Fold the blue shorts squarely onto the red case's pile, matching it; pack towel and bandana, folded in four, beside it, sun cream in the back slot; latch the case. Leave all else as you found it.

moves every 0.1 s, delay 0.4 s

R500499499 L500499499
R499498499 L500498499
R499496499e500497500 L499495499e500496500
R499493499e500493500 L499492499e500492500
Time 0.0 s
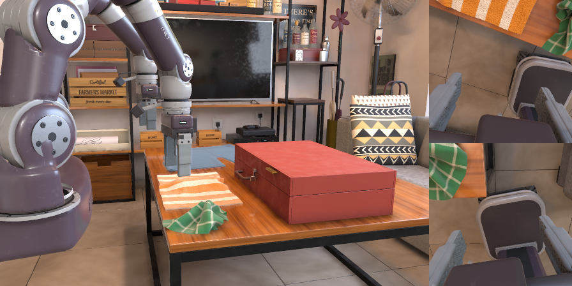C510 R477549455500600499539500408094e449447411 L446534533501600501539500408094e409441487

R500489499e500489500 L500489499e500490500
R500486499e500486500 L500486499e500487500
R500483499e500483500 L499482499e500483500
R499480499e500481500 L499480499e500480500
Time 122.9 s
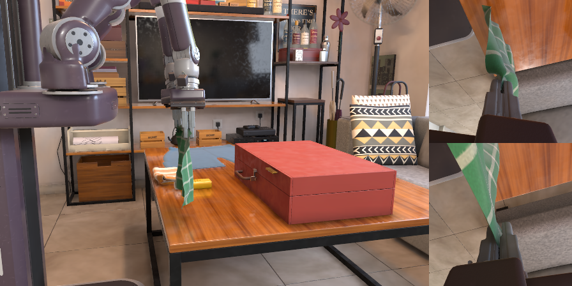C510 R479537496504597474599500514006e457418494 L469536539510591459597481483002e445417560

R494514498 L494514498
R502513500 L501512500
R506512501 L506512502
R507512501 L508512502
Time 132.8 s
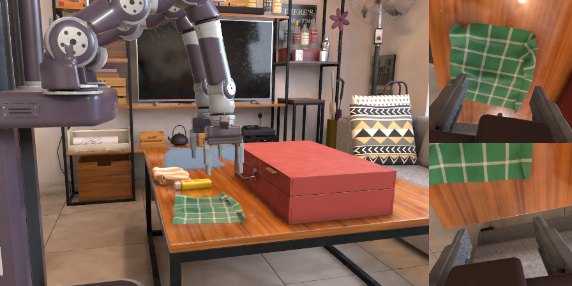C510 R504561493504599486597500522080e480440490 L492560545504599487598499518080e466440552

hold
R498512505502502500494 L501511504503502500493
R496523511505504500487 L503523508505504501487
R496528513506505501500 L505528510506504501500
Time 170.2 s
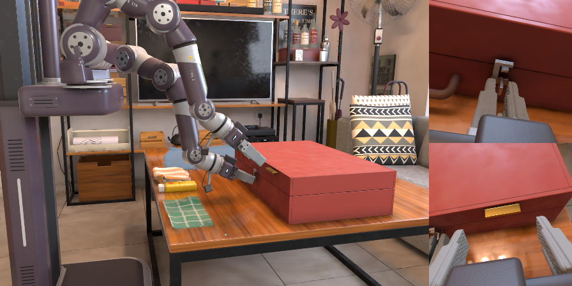C510 R531557520572567518524500403087e463455506 L533584559588542522524500403013e459495557

hold
hold
hold
hold
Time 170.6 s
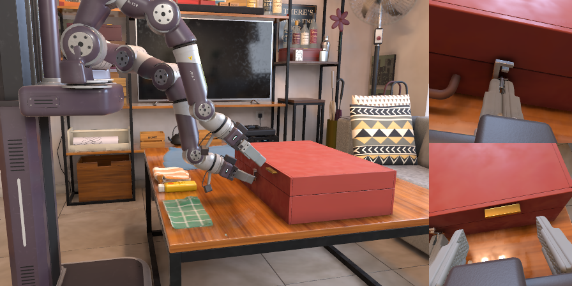C510 R531557520572567518524500403087e462455506 L533584559588542522524500403004e459495557

hold
L499499500495500499500
L499499500491500497500
L499499500489500497500
L499499500489500497500
L499499500489500497500
L499499500489499497500
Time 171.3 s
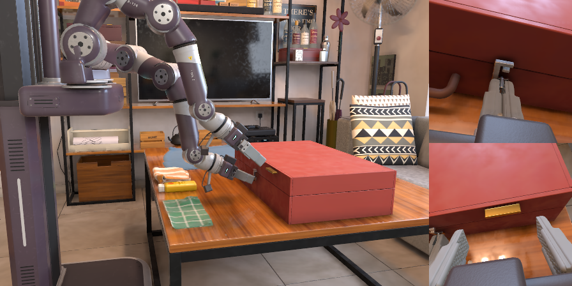C510 R531557520572567518524500403087e463455506 L533584559589542519524495403005e460495557

L499499500489499497500
L499499500490500497500
L499499500494500498500
hold
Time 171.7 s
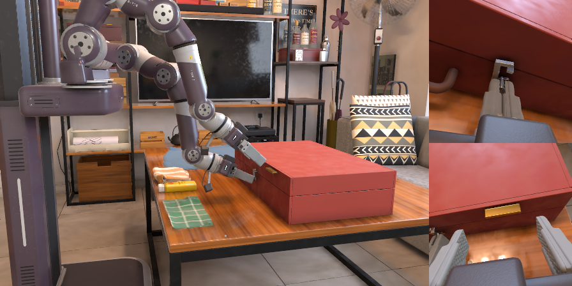C510 R531557520572567518524500403087e462455506 L533584559590541512523477405005e461495560

hold
L499499500494500499500
L499499500489500497500
L499499500487499497500
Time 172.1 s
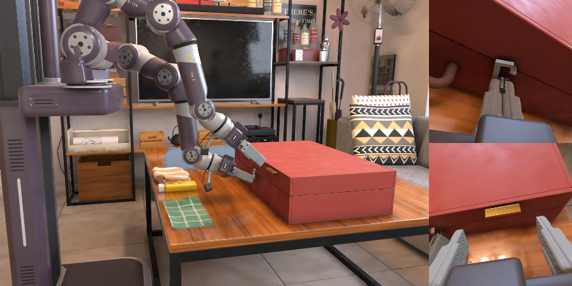C510 R531557520572567518524500403087e462455506 L533584558592539507522466409005e461495562

L499499500487499497500
L499499500487500497500
L499499501487500496500
L499499501487499496500
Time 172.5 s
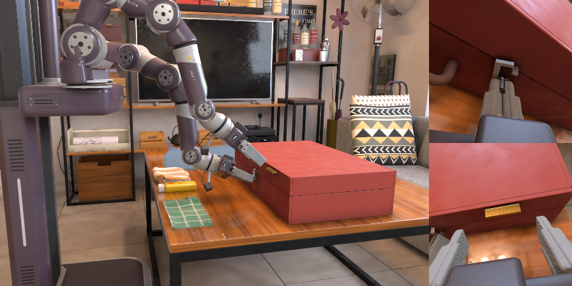C510 R531557520572567518524500403087e462455506 L533584558593538503521455413005e461496563

L499499501487499497500
L499499501487499497500
L499499501488499497510
L499499501493500498506
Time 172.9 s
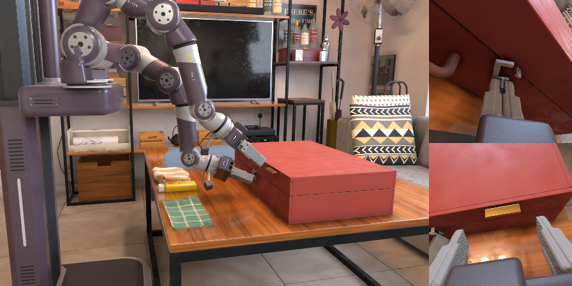C510 R531557520572567518524500403087e462455506 L533584558594533495518437424005e462498566

L499499500498500499500
hold
L499499500500499500507
hold
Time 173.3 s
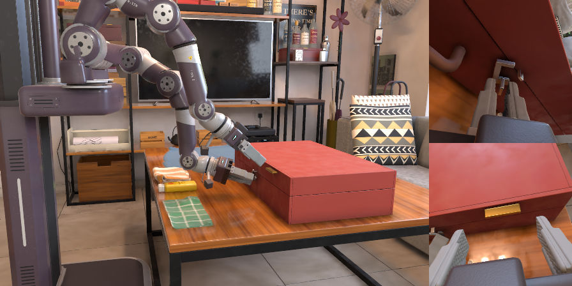C510 R531557520572567518524500403087e462455506 L533584558596527490515424437015e461501569

hold
hold
L498498501
L492496502
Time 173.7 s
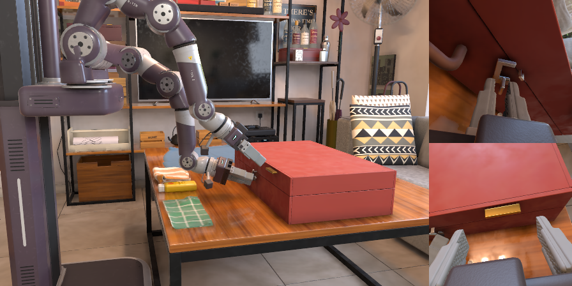C510 R531557520572567518524500403087e462455506 L533584558596527491516423438022e461502569

L486495502
L483495501
L484494501
L490496502
L496498501
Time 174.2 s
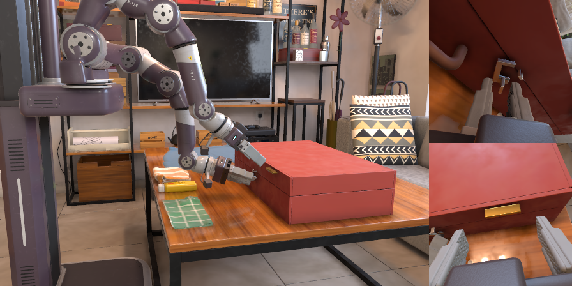C510 R531557520572567518524500403087e462455506 L531583559596527491516423438022e461501568

hold
hold
R500500500 L499498504496496504500
R502502501 L498497507493491508500
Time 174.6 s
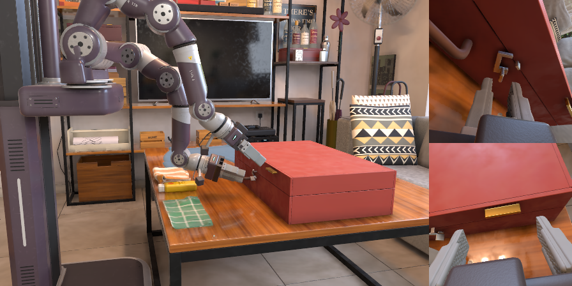C510 R531557520572567518524500403087e463455506 L525582559596527491516423438022e461498567

R503503501 L497497507492490509500
R502503501 L497497506491490509503
R502502501 L497496507491489510500
R502502501 L497496507491489510500
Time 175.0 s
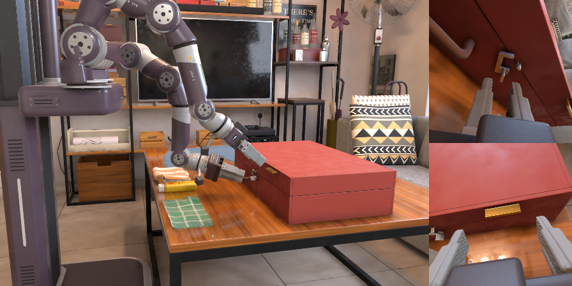C510 R531558520572567518524500403087e463455506 L525581560595529492519422440022e462496567

R502502500 L496497507492489509500
R502503500 L496497507492489510500
R502503501 L496496506491490510500
R503502501 L497496506491490510500
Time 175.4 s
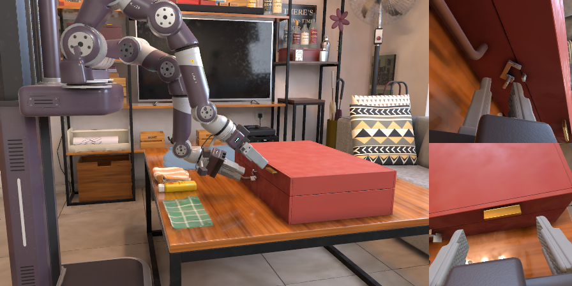C510 R533559520572567518524500403087e464457507 L524580563590543502539420455025e463488564

R502502501 L497496507492489510500
R502503500500500500497 L497496506492489509503
R502502500 L496496505491490509500
R502502501 L495497506491490510500
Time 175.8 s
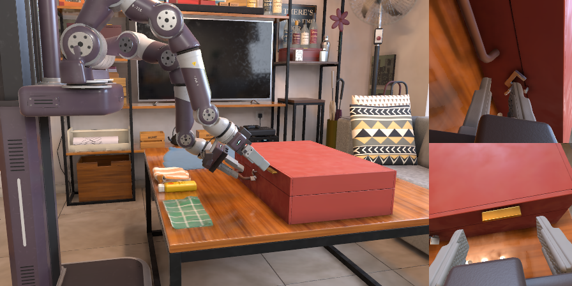C510 R534561520572567518524500403087e465459507 L522579565582556509556422473025e464479564

R503502501 L496496506492490510500
R503503501 L496496506492490510500
R502503501 L496496506491490510500
R502502501 L495497506492490509500
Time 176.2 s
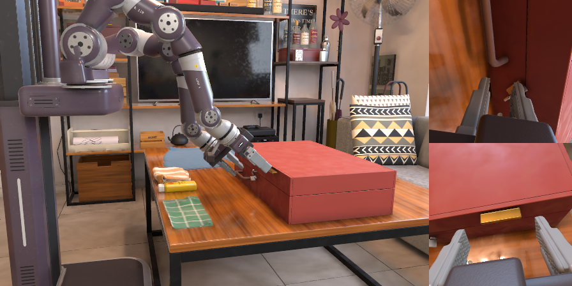C510 R536563521572567518524500403084e466461507 L521578568571569513570429493028e464471565

R503504501 L499501507495494505500
R505505501500501499497 L502507509498498502500
R506505502 L503510511
R505506502499500500500 L504509511
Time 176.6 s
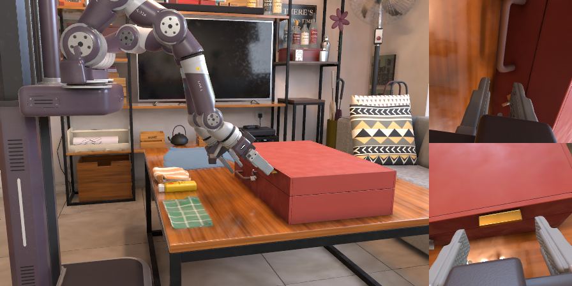C510 R537564521572567518524500403084e467463507 L519577570558581513580441513028e465465569

R506505502 L502510510
R506504502 L503508510
L501505506
R500500501
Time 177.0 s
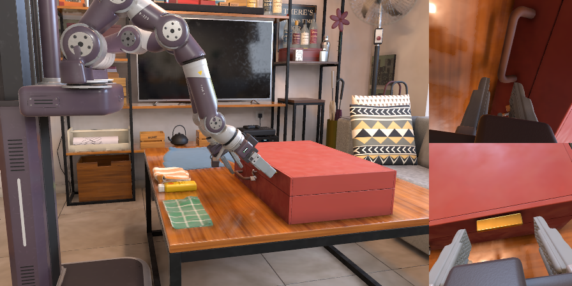C510 R540567521572567518523500403081e468466507 L520579574553584513581446520028e466466572

hold
hold
R499499500500500500496 L502503502
R499499500500500500492 L504507503
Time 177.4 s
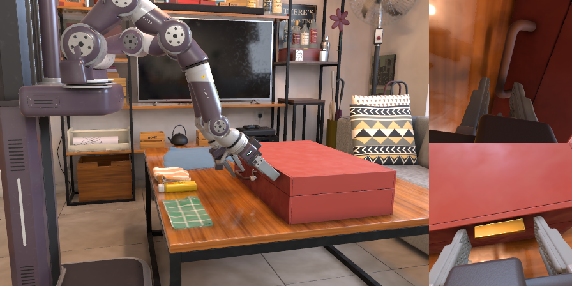C510 R542569522572567517524500403081e470469508 L522583578553584513581446520028e467470575

L504509503
R499499500500500500497 L505508503500500500497
L505508503500500500497
L504507502
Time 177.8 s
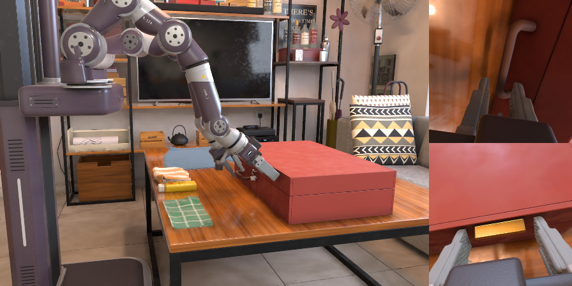C510 R542569522572567517524500403078e470469508 L522584578553584513581446520028e468471575

L502504501
hold
hold
R499498501500500500489 L499498500500500499488
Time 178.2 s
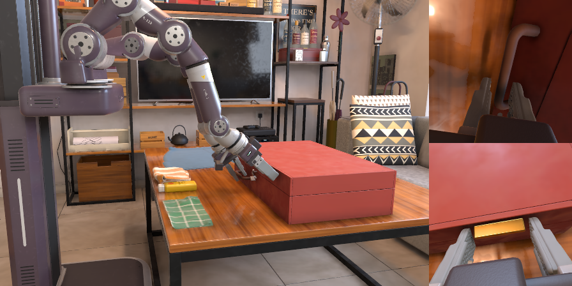C510 R542569522572567517524500403070e470469508 L525588579552584513582446520025e468476577

hold
hold
hold
R500499500500500499490 L498500500500500501487
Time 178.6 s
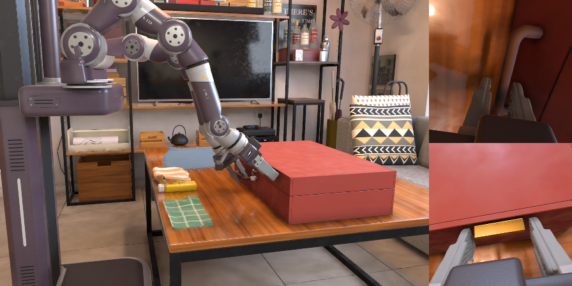C510 R542569522572567517524500403070e470469508 L525590579553584513582446520025e468477577

R500499500500500499490
R500499500500500500490
L497500500500501500500
hold
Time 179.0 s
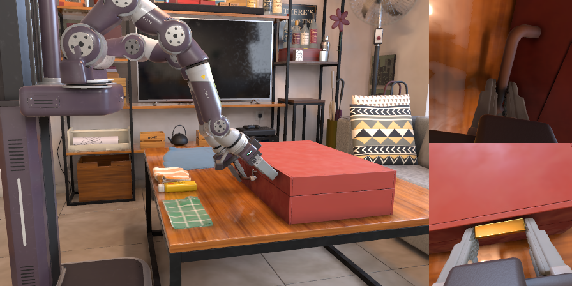C510 R542569522572567517524500403060e470468508 L526589580553584513581445520013e468477577

hold
hold
hold
hold
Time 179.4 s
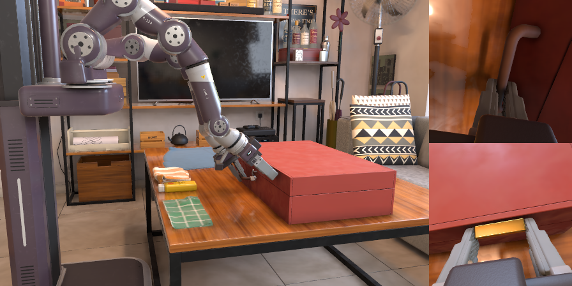C510 R542569522572567517524500403060e470469508 L526589580553584513581445520011e468477577

R498498500 L496500500
R496498499 L494500499
R494499499 L492500499
R492499498 L490500498
R491499498 L489500498
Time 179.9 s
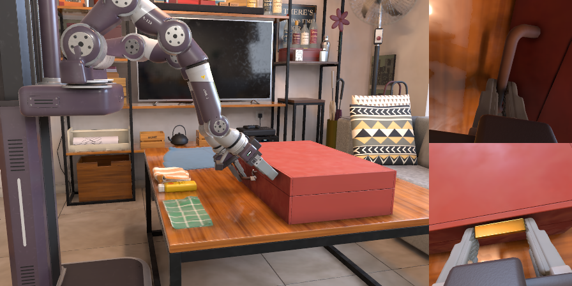C510 R542569522572567517524499403060e470469508 L526589580554583513581445520011e468477577

R491499498 L489500498
R492499499 L490500499
hold
hold
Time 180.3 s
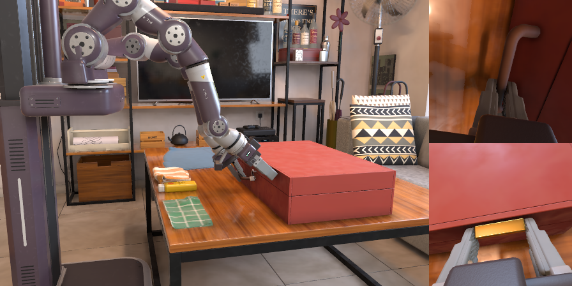C510 R541569522572567517524500403060e469468508 L525589579554583513580444520011e468477576

hold
R490499498 L487500498
R483499495 L480500496
R478499494 L475500494
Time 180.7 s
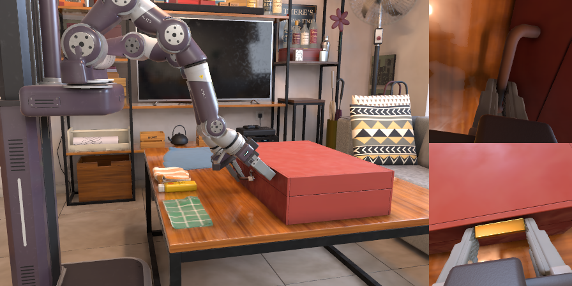C510 R540569521572567517523499403060e469468508 L524589579554583513581445520011e468476576

R476499494 L474500494
R477499494 L474500494500500502500
R479499494 L476500495
R480499494 L475501495
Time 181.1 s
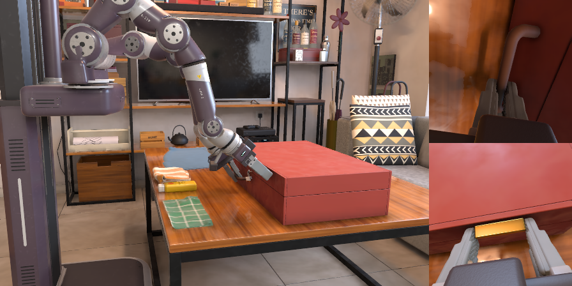C510 R537569520573567517523499403060e468467507 L521589578554583513580444520011e467476575

R479499494 L475501495
R478499494 L474501495
R479500495 L474501495
R479500494 L474501495
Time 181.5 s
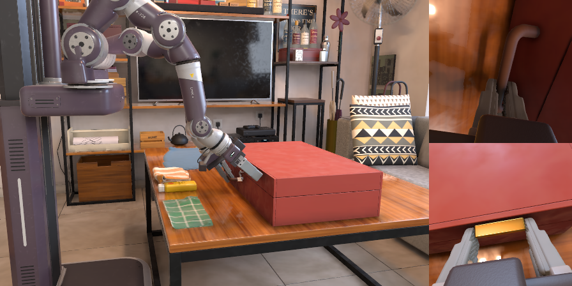C510 R529569518573567517523500403060e465465506 L513589576555583513580444520012e466474572

R478499494 L474501495
R477499494 L474501495
R478499494 L474501495
R478500494 L474501495
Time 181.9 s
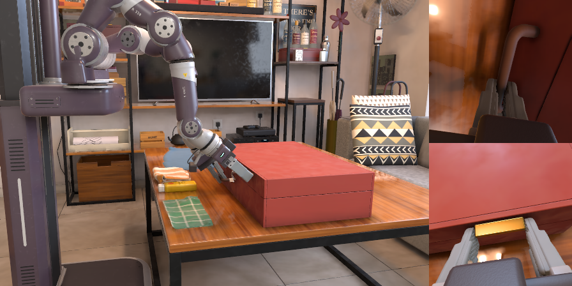C510 R522569516572567518524500403060e463463505 L506589574555583513580444520012e465473569

R478500494 L474501496
R478500494 L474501496
R479500494 L475501496
R478500494 L474501496
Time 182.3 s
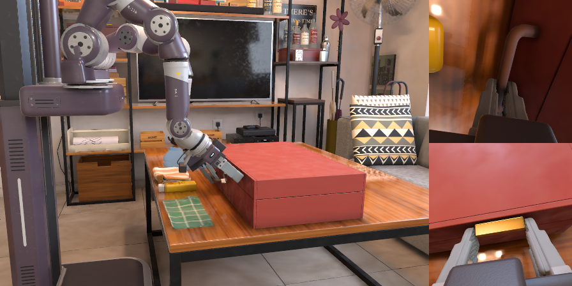C510 R514569514572567517524500403060e461462503 L499589571555583513580444520011e463472566

R478500494 L474501496
R482500495 L478502497e501502490
R486500497 L481502499
R489500497 L483502499
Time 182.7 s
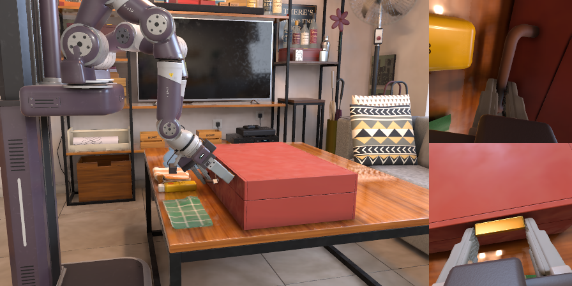C510 R507569512573566518524500403060e459462502 L491589569555582513580443521012e461472561

R489500498 L484502500
R490500498 L484502500
R489500498 L483502500
R491500499
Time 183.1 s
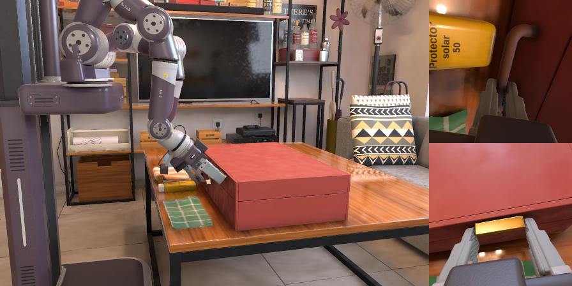C510 R501569511573566518524500403060e458462501 L486589568555583513580444521012e460473558

hold
R498500500
hold
L492502502501500503510
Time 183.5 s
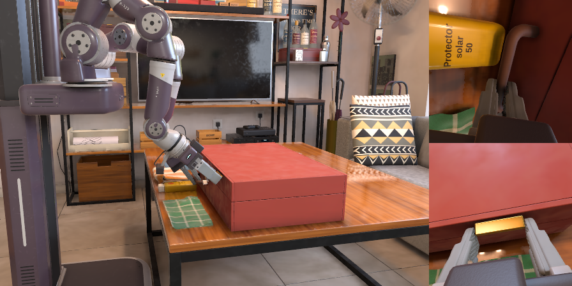C510 R499569510572567517524500403060e457461500 L483589567555583512580444520012e459473556

L493501502
L500498500500500501503
L502497500
L502496500
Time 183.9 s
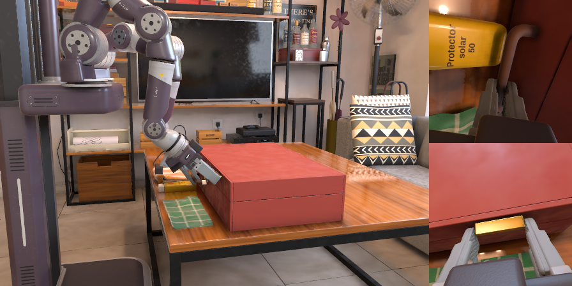C510 R498569510572567518524500403060e457462500 L482589567554583513580444520016e459473556

L497491499
L491485498
L489482497
L489482498501501500503
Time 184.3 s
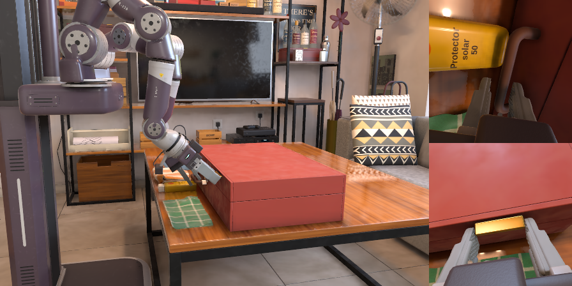C510 R498569510572567518524500403060e457462500 L482589567553584513581445520025e459472556

R499497500500500501500 L491486503504506501500
R499494500500500502500 L493490509507511502503
R500491500500500502500 L494491511508514502500
R500491501500500502500 L494491511509515502500
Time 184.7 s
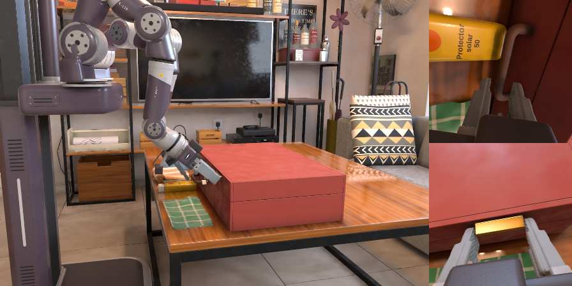C510 R498569510572567517524500403060e457462500 L479582566553584513581445520025e457467554

R500491501500500502500 L493491511509514502500
R500491501500500502500 L494491511509514502504
R500491501500500501500 L494491512509514502500
R500491501500500501500 L494491512509514502503
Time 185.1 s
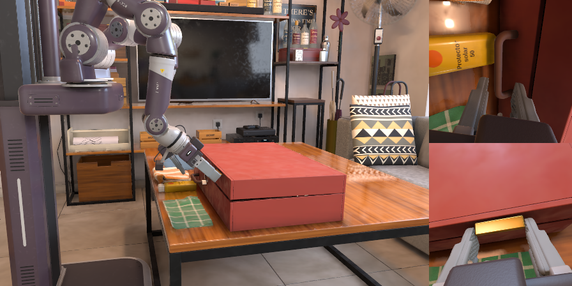C510 R498567510570569517524500403060e457459500 L476578570553584512585447500031e457463556

R501491501500500502500 L494491511509514502500
R501491501 L493491511509514502500
R501491501500500501500 L494491511509514502500
R501490501500500502500 L494492512509514502504
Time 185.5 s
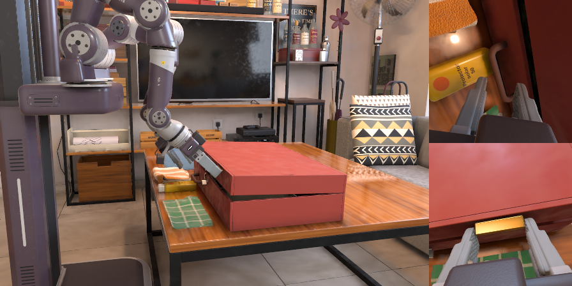C510 R499564510568572516524500403060e456454501 L473574575553584513583451474038e458460560

R502488501499500502500 L495493514509514502500
R503486501499500503500 L498493516509514502500
R504485502499500503500 L498494517509514502500
R504485502499500503500 L498494517509514501503
